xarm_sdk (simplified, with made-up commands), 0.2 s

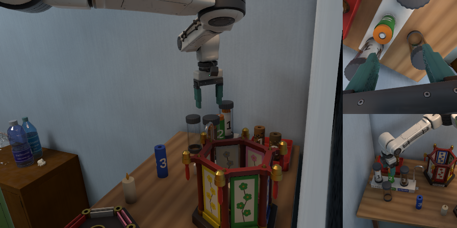R 555 518 210, -1 0 -100, -84 -55 1, 72. Base. Camera 701 -395 490, -29 90 -32, 96 28 -9
arm.set_servo_cartesian([555.2, 518.0, 210.3, 179.6, 0.2, -56.6])
arm.set_gripper_position(650)
base.move(0.0, 0.0, 0.0)

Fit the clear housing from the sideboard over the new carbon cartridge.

arm.set_servo_cartesian([543.2, 520.7, 209.0, 179.8, 0.1, -33.4])
